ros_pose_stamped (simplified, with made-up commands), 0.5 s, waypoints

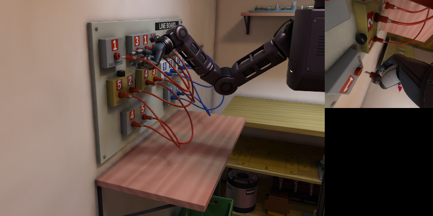R 606 33 409, 61 77 20, -2 26 -96, 2, tips 13 29 104, 14 50 105, 6 38 52, -8 35 47, -18 35 43. Base. Camera 298 962 547, 21 -93 -30, -98 -22 0
pose: {position: {x: 0.6057, y: 0.0328, z: 0.4088}, orientation: {x: -0.577, y: 0.264, z: -0.188, w: 0.750}}
gripper: {position: 0.0023}
thumb: {thumb_x: 0.0132, thumb_y: 0.0292, thumb_z: 0.1038}
index: {index_x: 0.0141, index_y: 0.0504, index_z: 0.1048}
middle: {middle_x: 0.0056, middle_y: 0.0378, middle_z: 0.0523}
ring: {ring_x: -0.0083, ring_y: 0.0350, ring_z: 0.0471}
little: {little_x: -0.0184, little_y: 0.0352, little_z: 0.0426}
base: {forward: 0.0000, left: 0.0000, turn_left: 0.000}

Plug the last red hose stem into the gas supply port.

pose: {position: {x: 0.6094, y: 0.0323, z: 0.4086}, orientation: {x: -0.577, y: 0.275, z: -0.191, w: 0.745}}
gripper: {position: 0.0000}
thumb: {thumb_x: 0.0168, thumb_y: 0.0523, thumb_z: 0.0938}
index: {index_x: 0.0172, index_y: 0.0282, index_z: 0.0943}
middle: {middle_x: 0.0056, middle_y: 0.0378, middle_z: 0.0522}
ring: {ring_x: -0.0084, ring_y: 0.0343, ring_z: 0.0477}
little: {little_x: -0.0182, little_y: 0.0353, little_z: 0.0425}
